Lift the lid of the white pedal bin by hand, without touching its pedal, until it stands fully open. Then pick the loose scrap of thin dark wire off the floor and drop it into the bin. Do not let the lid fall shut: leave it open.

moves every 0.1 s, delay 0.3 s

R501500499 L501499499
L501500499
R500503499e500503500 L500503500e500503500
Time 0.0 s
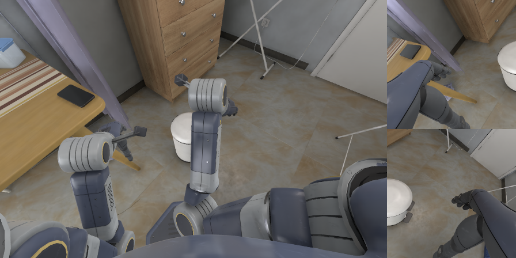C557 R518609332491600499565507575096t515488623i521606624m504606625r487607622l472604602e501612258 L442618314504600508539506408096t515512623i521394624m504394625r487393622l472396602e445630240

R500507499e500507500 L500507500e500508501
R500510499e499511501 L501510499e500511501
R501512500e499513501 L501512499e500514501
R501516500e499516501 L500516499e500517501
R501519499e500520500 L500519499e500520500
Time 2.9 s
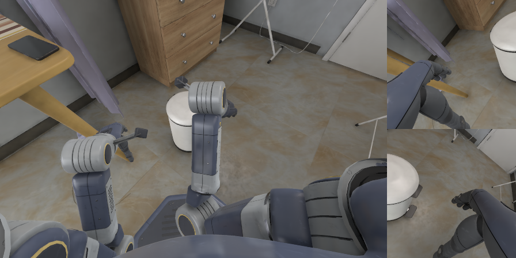C557 R518611332491600499565507575096t515488623i521606624m504606625r487607622l472604602e502614257 L442619315504600508539506408096t515512623i521394624m504394625r487393622l472396602e445631238

R500518499e499519500 L501518500e500520502
R500519500e500519500 L500519499e500520501
R500520500e500520500 L500520499e500520499
R501520499e500520500 L501519500e500520500
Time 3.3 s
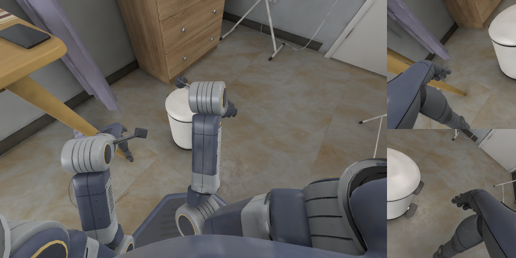C557 R518611332491600499565507575096t515488623i521606624m504606625r487607622l472604602e502614258 L442619315504600508539506408096t515512623i521394624m504394625r487393622l472396602e445631238

R501519499e500520500 L500518500e500520501
R500519500e500520500 L500519499e500520500
R500520500e500520500 L500520499e500520499
R501519499e500520500 L501519500e500520500
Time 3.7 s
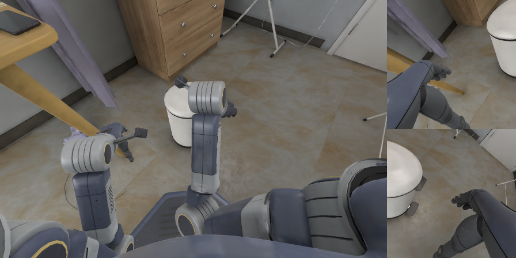C557 R518611332491600499565507575096t515488623i521606624m504606625r487607622l472604602e502614257 L442619315504600508539506408096t515512623i521394624m504394625r487393622l472396602e445631238

R501519499e500520500 L500519500e500520500
R500518500e499519501 L500519499e500520501
R500519500e499520501 L500519499e500520501
R500518499e499519501 L501517500e500520503
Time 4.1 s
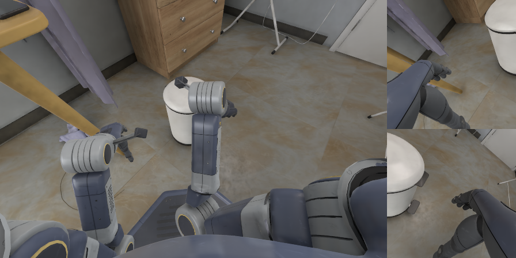C557 R518611332491600499565507575096t515488623i521606624m504606625r487607622l472604602e502614257 L442619315504600508539506408096t515512623i521394624m504394625r487393622l472396602e445631238

R500516499e498518502 L501515500e500520506
R500512500e496514503 L500512500e500518508
R501508500e497510502 L500509499e500512504
R501505499e500506500 L500505499e500506500
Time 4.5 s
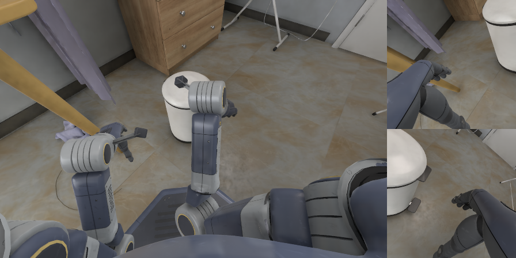C557 R518610332491600499565507575096t515488623i521606624m504606625r487607622l472604602e502613258 L442619315504600508539506408096t515512623i521394624m504394625r487393622l472396602e445631239

hold
R500501500
hold
hold
